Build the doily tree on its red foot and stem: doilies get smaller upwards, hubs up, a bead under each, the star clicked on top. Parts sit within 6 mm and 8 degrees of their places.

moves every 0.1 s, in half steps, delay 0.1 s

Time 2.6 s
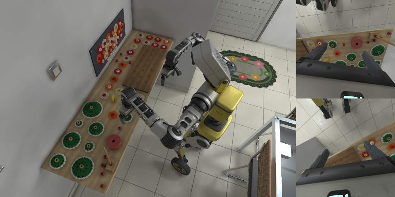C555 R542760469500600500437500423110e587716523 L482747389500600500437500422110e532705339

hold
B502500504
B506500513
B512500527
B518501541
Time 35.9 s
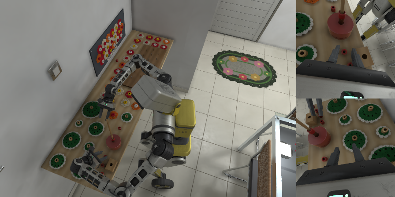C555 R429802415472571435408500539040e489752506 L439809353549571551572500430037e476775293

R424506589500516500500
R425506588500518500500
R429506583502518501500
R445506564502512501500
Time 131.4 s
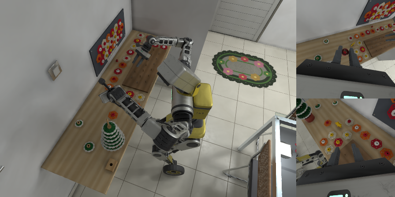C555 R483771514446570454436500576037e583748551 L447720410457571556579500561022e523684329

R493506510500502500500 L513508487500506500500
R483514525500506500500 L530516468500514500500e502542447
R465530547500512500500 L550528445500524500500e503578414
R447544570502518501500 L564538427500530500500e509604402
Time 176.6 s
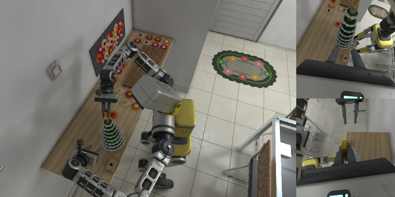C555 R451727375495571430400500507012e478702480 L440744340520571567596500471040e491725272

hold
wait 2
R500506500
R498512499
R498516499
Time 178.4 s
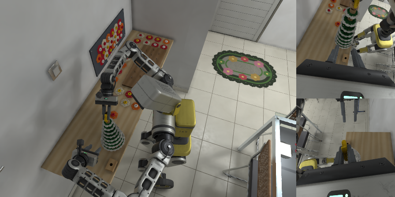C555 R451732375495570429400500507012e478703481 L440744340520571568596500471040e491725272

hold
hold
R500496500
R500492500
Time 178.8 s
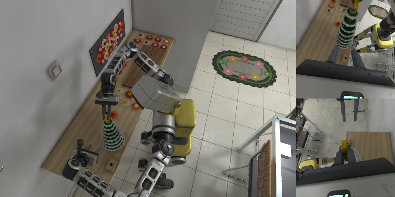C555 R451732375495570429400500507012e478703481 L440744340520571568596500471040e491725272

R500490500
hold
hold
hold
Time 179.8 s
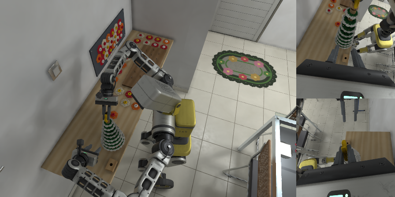C555 R451732374495571429400500507012e478703481 L440744340520571568596500471040e491725272

hold
hold
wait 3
R502498505
R502496514
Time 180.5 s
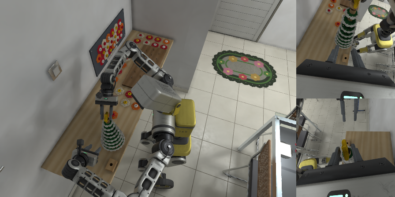C555 R451732375495571429400500507034e478703481 L440744340520571568596500471040e491725272

R504488542
R504482572
R507480593
R508480600
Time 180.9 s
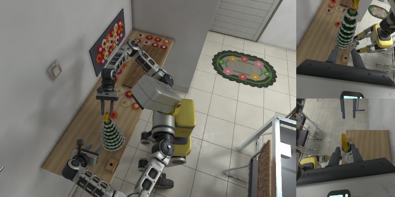C555 R452730383495571429400499507034e481705488 L440744340520571568596500471040e491725272

R508482605e554524567
R507484602
R507486580
R504492551
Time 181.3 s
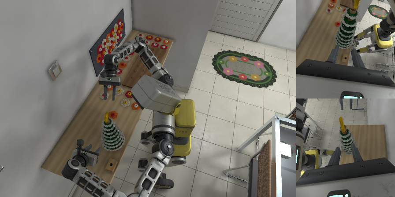C555 R453726405495570429400499507034e492711502 L440744340520571568596500471040e491725272

R501498525
hold
hold
hold
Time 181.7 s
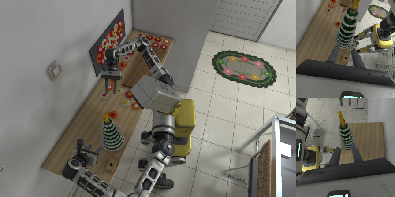C555 R454725412495571429400500507034e495713506 L440744340520571568596500471040e491725272

hold
hold
hold
hold
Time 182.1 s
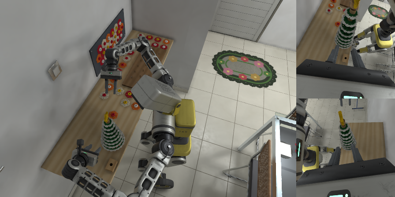C555 R454725412495571429400500507034e495713505 L440744340520571568596500471040e491725272

hold
hold
hold
hold
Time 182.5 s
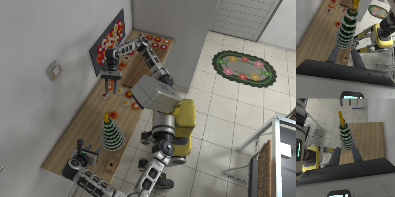C555 R454725412495571429400500507034e495713505 L440744340520571568596500471040e491725272

done
